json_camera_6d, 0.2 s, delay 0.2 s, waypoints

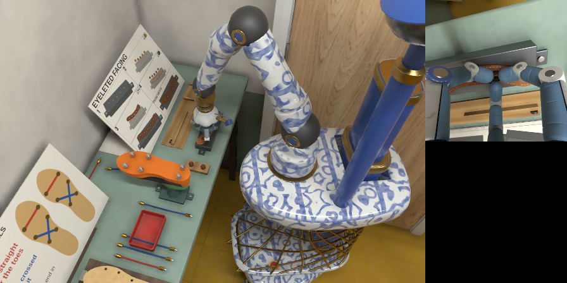R -20 -31 1433, 3 58 81, -85 44 -28, 10, tips 0 -13 132, 11 6 133, -12 6 133. Base. Camera 1178, -3 -58 -81
{"arm": {"position": [-0.020, -0.031, 1.433], "rotation": [0.520, 0.686, -0.508, -0.853, 0.439, -0.280], "gripper": 0.010, "thumb": [0.000, -0.013, 0.132], "index": [0.011, 0.006, 0.133], "middle": [-0.012, 0.006, 0.133]}, "base": [0.000, 0.000, 0.000]}

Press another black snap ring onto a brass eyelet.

{"arm": {"position": [-0.058, -0.039, 1.414], "rotation": [0.520, 0.689, -0.504, -0.854, 0.438, -0.281], "gripper": 0.023, "thumb": [0.000, -0.022, 0.132], "index": [0.019, 0.011, 0.133], "middle": [-0.019, 0.011, 0.133]}, "base": [0.000, 0.000, 0.000]}
